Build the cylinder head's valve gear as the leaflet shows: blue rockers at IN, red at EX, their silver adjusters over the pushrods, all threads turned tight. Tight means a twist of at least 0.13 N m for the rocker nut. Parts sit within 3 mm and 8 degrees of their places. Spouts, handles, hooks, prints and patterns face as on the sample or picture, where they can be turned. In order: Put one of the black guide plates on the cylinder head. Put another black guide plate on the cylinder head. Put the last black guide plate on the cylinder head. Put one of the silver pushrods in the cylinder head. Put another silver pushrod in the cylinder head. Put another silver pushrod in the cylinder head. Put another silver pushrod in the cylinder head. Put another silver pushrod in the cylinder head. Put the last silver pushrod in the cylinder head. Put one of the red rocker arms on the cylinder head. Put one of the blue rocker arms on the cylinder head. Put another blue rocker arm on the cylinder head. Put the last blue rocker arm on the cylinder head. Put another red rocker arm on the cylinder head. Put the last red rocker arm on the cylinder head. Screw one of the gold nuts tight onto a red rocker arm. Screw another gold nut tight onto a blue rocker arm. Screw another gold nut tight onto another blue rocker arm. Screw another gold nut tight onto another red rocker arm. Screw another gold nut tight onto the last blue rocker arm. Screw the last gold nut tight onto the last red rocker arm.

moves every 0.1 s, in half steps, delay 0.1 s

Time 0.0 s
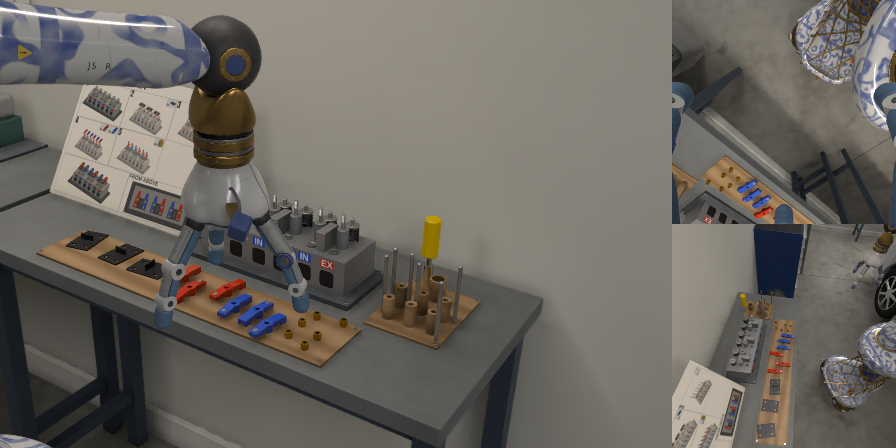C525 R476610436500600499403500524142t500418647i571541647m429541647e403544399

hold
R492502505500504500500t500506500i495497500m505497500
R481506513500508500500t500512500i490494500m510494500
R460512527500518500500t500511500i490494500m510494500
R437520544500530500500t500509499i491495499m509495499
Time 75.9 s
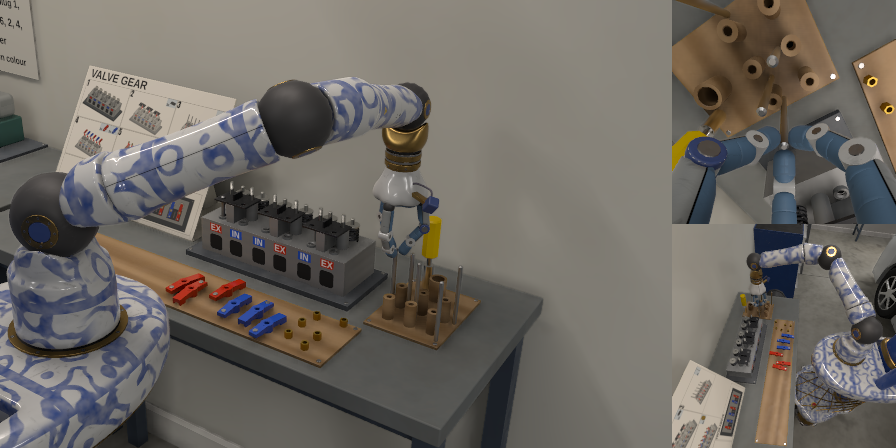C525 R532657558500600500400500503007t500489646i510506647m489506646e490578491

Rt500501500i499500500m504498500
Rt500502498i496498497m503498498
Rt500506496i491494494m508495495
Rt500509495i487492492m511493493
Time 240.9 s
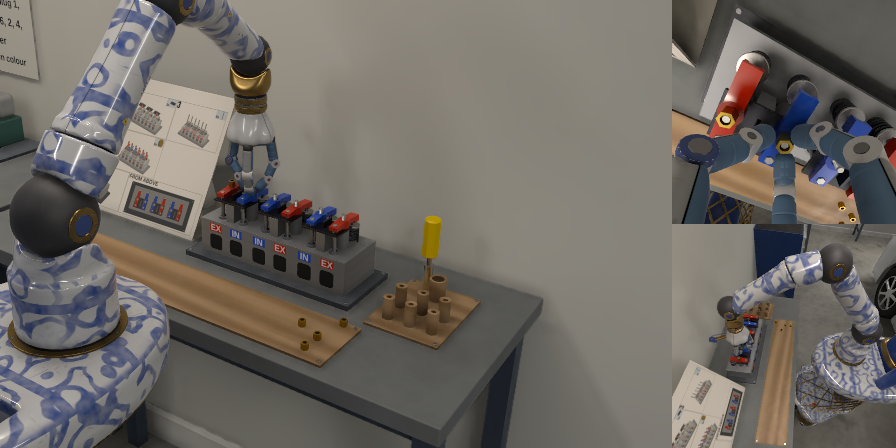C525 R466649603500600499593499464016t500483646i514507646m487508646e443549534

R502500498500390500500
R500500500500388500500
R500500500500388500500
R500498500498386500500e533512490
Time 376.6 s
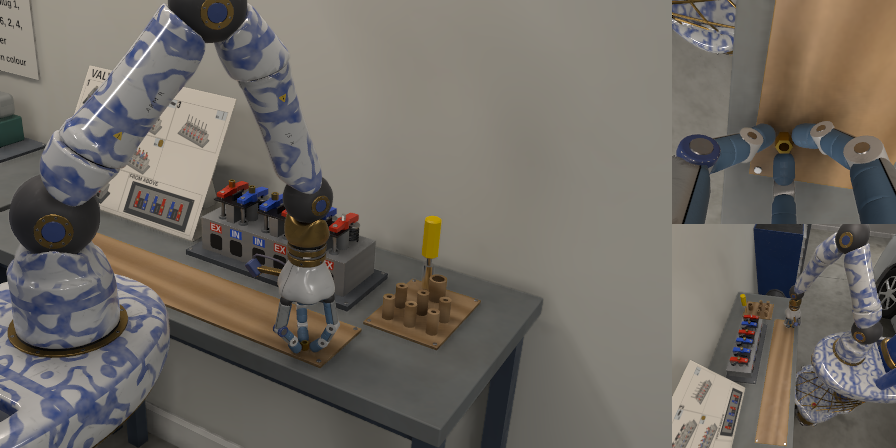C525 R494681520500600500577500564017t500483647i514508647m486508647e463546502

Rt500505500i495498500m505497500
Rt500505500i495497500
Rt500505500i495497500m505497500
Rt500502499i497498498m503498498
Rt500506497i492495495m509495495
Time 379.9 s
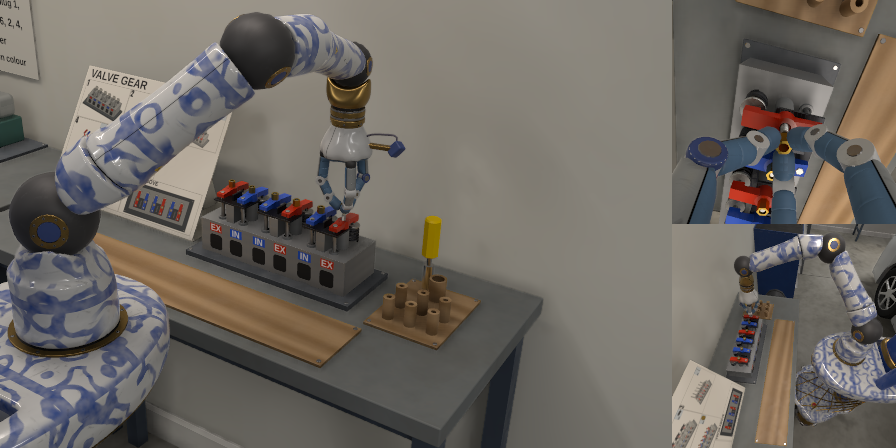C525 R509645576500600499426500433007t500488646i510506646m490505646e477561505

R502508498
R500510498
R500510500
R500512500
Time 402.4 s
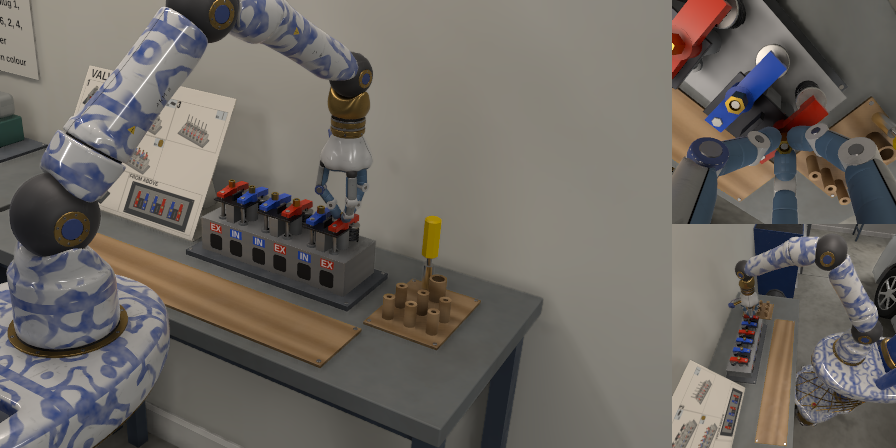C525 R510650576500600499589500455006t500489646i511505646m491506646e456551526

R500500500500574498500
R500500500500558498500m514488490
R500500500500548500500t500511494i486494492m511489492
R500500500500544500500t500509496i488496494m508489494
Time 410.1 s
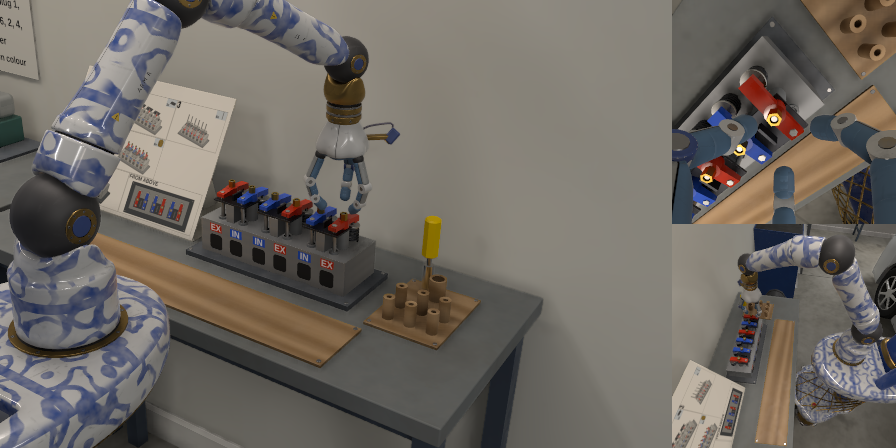C525 R506640570500600500490500400048t500468647i528516647m472516647e445545526

R466456443500392500500i501500500
R464458443498390500500
R464458443498390502500
R466460443498388502500
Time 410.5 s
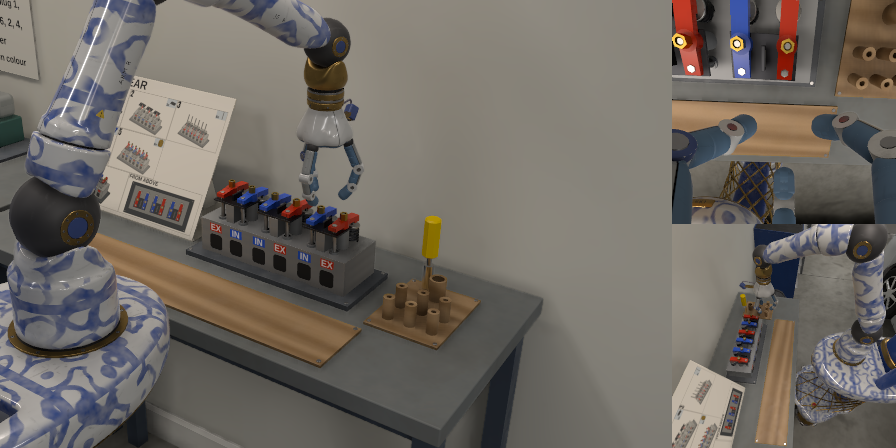C525 R498631558500600500568500427049t500467647i529516647m472516647e438536512

R468464444498390500500
R468468444498396502500
R471474452498410502500
R477482462500426502500
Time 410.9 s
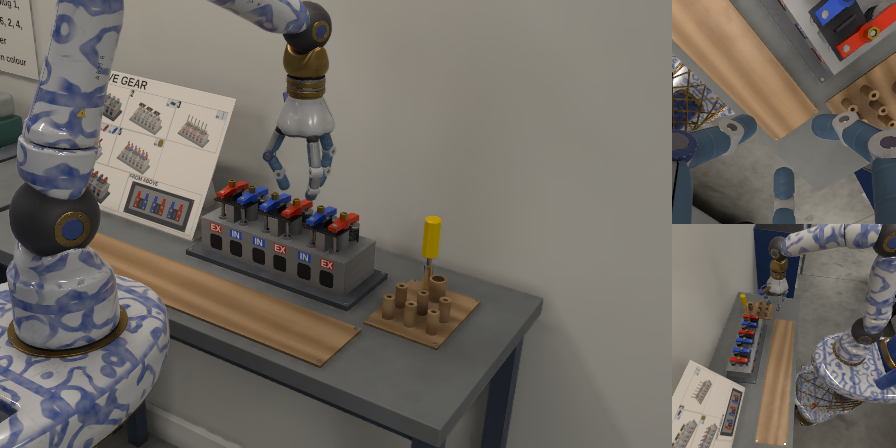C525 R491624546501600500600499497049t500467647i529516647m472516647e430531501

R484492475500452502500
R491500485498472500500
R498502496498486500500
R500500500
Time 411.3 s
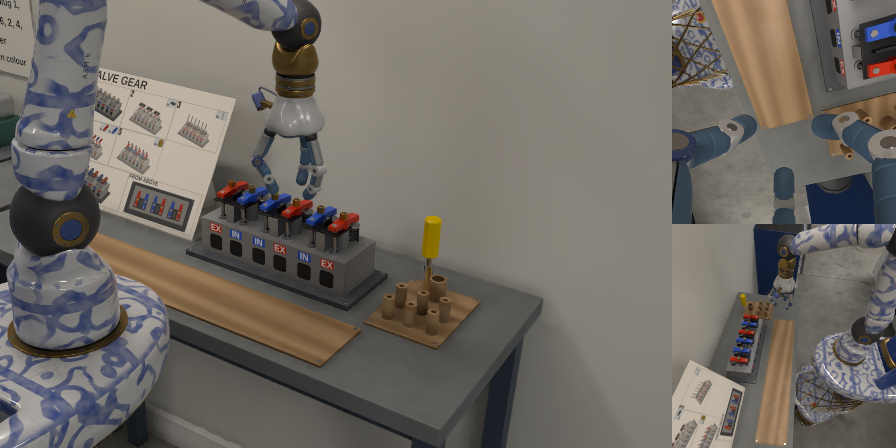C525 R488623542500600500597500523049t500467647i529516647m472516647e427530498

hold
hold
hold
hold
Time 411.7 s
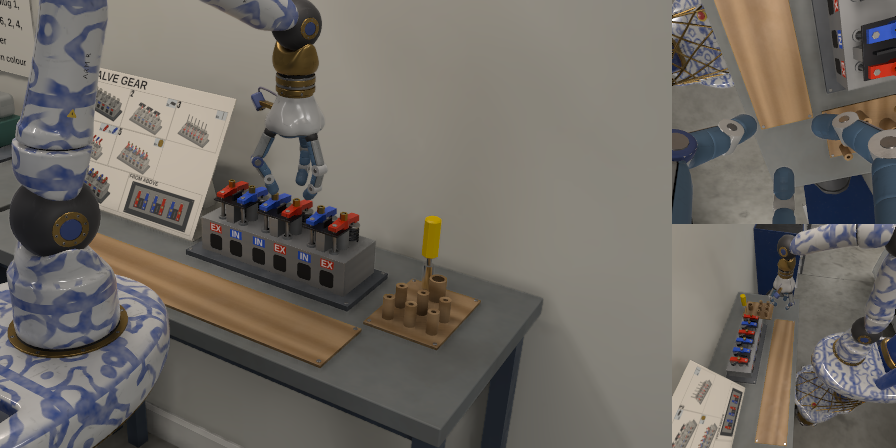C525 R488623542500600499597500523049t500467647i529516647m472516647e427530498

hold
hold
hold
hold
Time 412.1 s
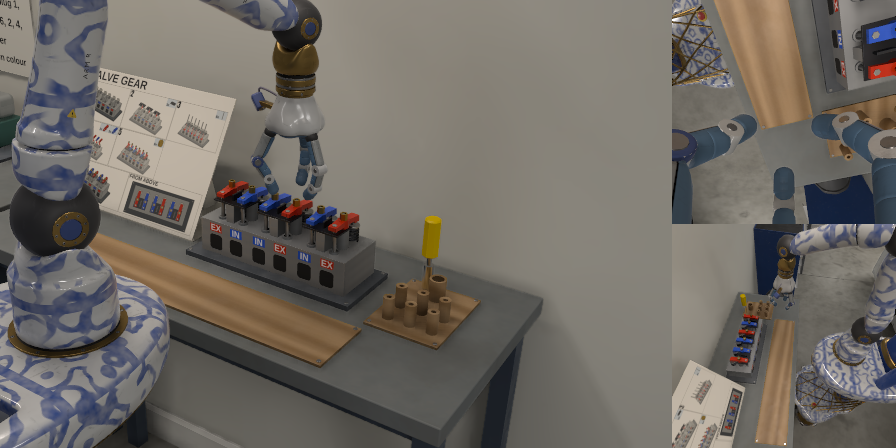C525 R488623542500600499597500523049t500467647i529516647m472516647e427530498

done
